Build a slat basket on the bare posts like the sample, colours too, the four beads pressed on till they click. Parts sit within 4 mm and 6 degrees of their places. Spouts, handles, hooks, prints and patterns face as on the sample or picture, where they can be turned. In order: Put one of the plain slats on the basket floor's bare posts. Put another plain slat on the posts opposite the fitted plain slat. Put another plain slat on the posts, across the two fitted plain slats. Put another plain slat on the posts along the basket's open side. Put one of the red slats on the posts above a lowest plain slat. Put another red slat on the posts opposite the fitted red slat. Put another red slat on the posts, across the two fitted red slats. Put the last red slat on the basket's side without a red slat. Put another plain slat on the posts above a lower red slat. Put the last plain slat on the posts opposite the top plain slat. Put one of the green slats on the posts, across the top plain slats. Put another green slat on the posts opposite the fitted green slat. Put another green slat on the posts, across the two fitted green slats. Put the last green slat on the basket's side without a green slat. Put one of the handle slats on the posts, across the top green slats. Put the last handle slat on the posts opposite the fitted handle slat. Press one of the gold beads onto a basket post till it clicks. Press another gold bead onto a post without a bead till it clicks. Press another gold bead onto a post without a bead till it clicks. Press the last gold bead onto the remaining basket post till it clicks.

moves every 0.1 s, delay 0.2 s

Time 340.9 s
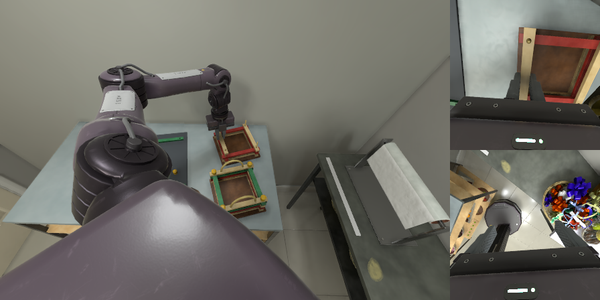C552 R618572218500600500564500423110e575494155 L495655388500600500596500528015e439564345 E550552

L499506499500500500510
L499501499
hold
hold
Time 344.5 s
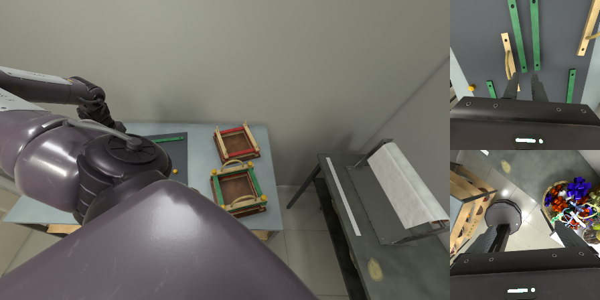C552 R618572219500600500564500423110e576493156 L392647359500600500499500600022e400528302 E550552

L479533494501490501500
L491527497501494500500e498520506
L497516498
L500506498500499501500
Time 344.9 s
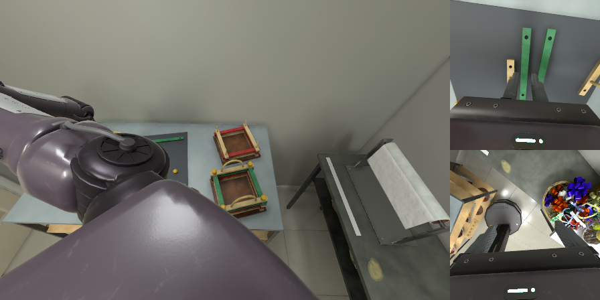C552 R618572219500600500564500423110e576493156 L381661356500600500482500598022e399537305 E550552

L500501498
hold
L500499499
L500501499
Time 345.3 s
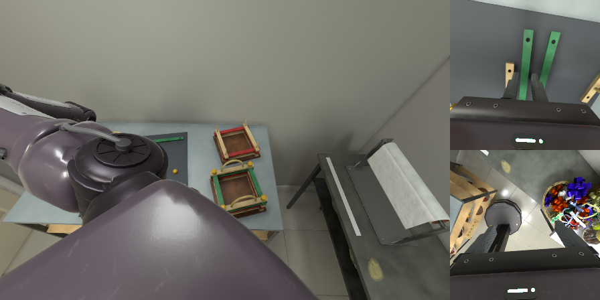C552 R618572219500600500564500423110e576493156 L381663355499600500481500598022e399538306 E550552

L500509499
L500517499500500499500
L500517499
L500513498
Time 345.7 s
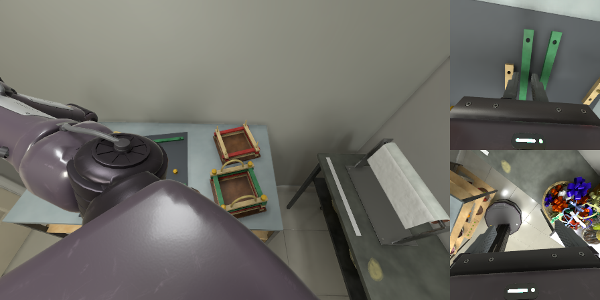C552 R618572219500600500564500423110e576493156 L381667356500600500481500598022e400541308 E550552

L501507498
hold
L500499499
L499499499500500500477
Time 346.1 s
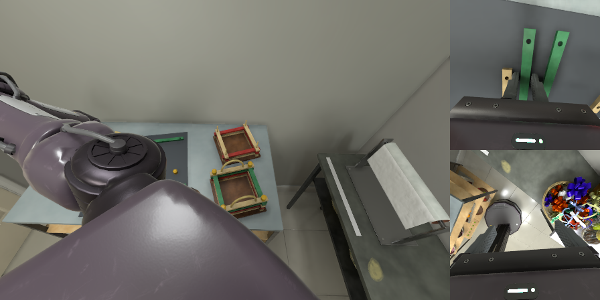C552 R618572219500600500564500423110e576493156 L381671355500600500481500598022e400543309 E550552

hold
hold
hold
hold
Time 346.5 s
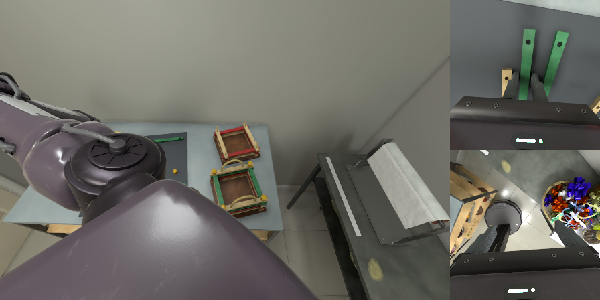C552 R618572219500600500564500423110e576493156 L381671355500600500481500598022e400543310 E550552

hold
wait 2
L500489498
L501476498
L503461499
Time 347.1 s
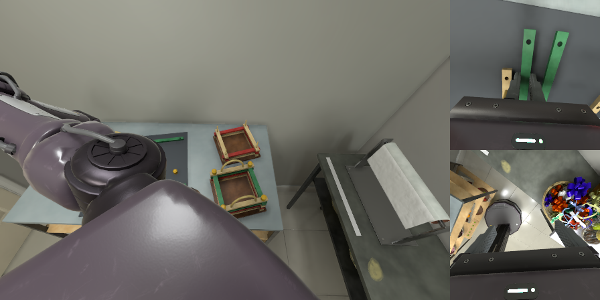C552 R618572219500600500564500423110e576493156 L381670355500600500481500598015e400542309 E550552

L509453500
L526460502e498479482
L543473504500499499500e499488488
L551483506e501494497
